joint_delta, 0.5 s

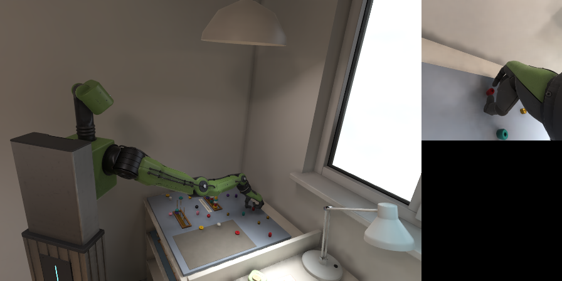R joints 43 41 35 -59 50, 540 -658 786, 1 -2 -100, 28 -96 3, 14, tips 17 26 107, 17 68 108, 6 43 74, -10 40 66. Torso joints 647. Base. Camera -734 -671 1624, 92 21 -33, 25 -97 7

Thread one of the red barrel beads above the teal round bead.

R513495456542483499t500500500i500500500m500500500r500500500 B500500500
